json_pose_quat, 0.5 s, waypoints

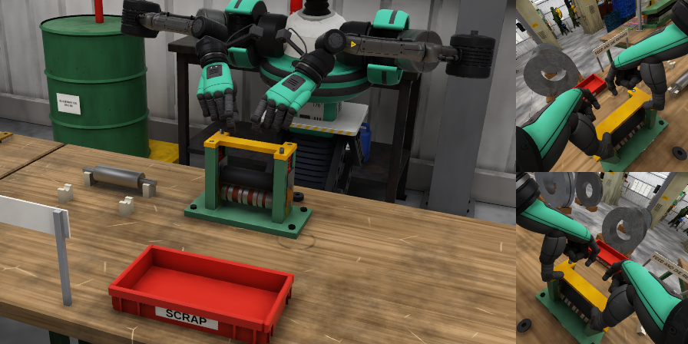R 541 -37 206, 0 30 -96, 96 27 8, 39, tips 15 11 116, 15 85 121, 6 44 74, -10 40 66, -22 39 59. L 543 36 204, -2 -28 -96, -96 29 -7, 33, tips 16 -14 110, 15 -80 112, 7 -43 74, -10 -40 66, -22 -39 60. Base. Camera 1677 408 637, -87 -30 -40, -34 94 3
{"right": {"position": [0.541, -0.037, 0.206], "rotation": [0.091, -0.591, -0.793, -0.119], "gripper": 0.039, "thumb": [0.015, 0.011, 0.116], "index": [0.015, 0.085, 0.121], "middle": [0.006, 0.044, 0.074], "ring": [-0.010, 0.040, 0.066], "little": [-0.022, 0.039, 0.059]}, "left": {"position": [0.543, 0.036, 0.204], "rotation": [0.091, 0.586, -0.798, 0.108], "gripper": 0.033, "thumb": [0.016, -0.014, 0.110], "index": [0.015, -0.080, 0.112], "middle": [0.007, -0.043, 0.074], "ring": [-0.010, -0.040, 0.066], "little": [-0.022, -0.039, 0.060]}, "base": [0.000, 0.000, 0.000]}

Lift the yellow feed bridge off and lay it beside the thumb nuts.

{"right": {"position": [0.542, -0.037, 0.200], "gripper": 0.027, "thumb": [0.016, 0.017, 0.108], "index": [0.016, 0.077, 0.110], "ring": [-0.010, 0.041, 0.065], "little": [-0.021, 0.039, 0.059]}, "left": {"position": [0.542, 0.036, 0.199], "gripper": 0.027, "thumb": [0.016, -0.018, 0.107], "index": [0.016, -0.075, 0.107], "middle": [0.007, -0.043, 0.073], "ring": [-0.010, -0.040, 0.065], "little": [-0.021, -0.039, 0.059]}}
